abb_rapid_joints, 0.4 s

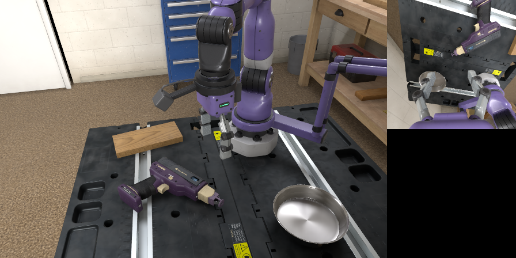R joints -12 3 98 0 79 41, 280 59 1021, 0 0 -100, -48 -88 0, 67. Camera 632 296 1359, -63 -51 -59, -61 79 -5
MoveAbsJ [-11.9,2.9,97.8,-0.2,79.4,40.7], vmax, fine, tool0;
g_MoveTo 66.7;

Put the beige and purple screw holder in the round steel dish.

MoveAbsJ [-8.8,3.6,111.1,-0.3,65.4,66.7], vmax, fine, tool0;
g_MoveTo 58.5;
